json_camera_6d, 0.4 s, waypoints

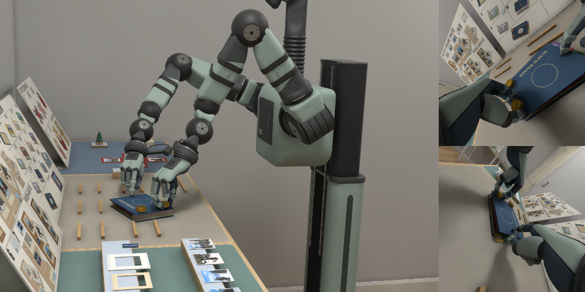R -236 130 1637, -6 100 -2, -12 -2 -99, 0, tips 28 66 79, 24 92 102, 5 34 54, -8 31 49. L -137 142 1494, -4 98 20, 72 -11 68, 17, tips 13 -24 104, 20 -54 106, 5 -53 105, -9 -34 50. Base. Camera 469, 3 -98 -19
{"right": {"position": [-0.236, 0.130, 1.637], "rotation": [0.991, 0.061, -0.121, -0.120, -0.024, -0.993], "gripper": 0.000, "thumb": [0.028, 0.066, 0.079], "index": [0.024, 0.092, 0.102], "middle": [0.005, 0.034, 0.054], "ring": [-0.008, 0.031, 0.049]}, "left": {"position": [-0.137, 0.142, 1.494], "rotation": [-0.688, -0.173, 0.705, 0.724, -0.106, 0.681], "gripper": 0.017, "thumb": [0.013, -0.024, 0.104], "index": [0.020, -0.054, 0.106], "middle": [0.005, -0.053, 0.105], "ring": [-0.009, -0.034, 0.050]}, "base": [0.000, 0.000, 0.000]}

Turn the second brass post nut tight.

{"right": {"position": [-0.236, 0.138, 1.642], "rotation": [0.991, 0.063, -0.122, -0.123, 0.008, -0.992], "gripper": 0.000, "thumb": [0.027, 0.067, 0.080], "index": [0.022, 0.080, 0.106], "middle": [0.005, 0.034, 0.054], "ring": [-0.008, 0.031, 0.049]}, "left": {"position": [-0.137, 0.142, 1.493], "rotation": [-0.013, -0.200, 0.980, 0.999, 0.038, 0.021], "gripper": 0.001, "thumb": [0.013, -0.036, 0.101], "index": [0.019, -0.046, 0.104], "middle": [0.005, -0.046, 0.102], "ring": [-0.009, -0.035, 0.048]}, "base": [0.000, 0.000, 0.000]}
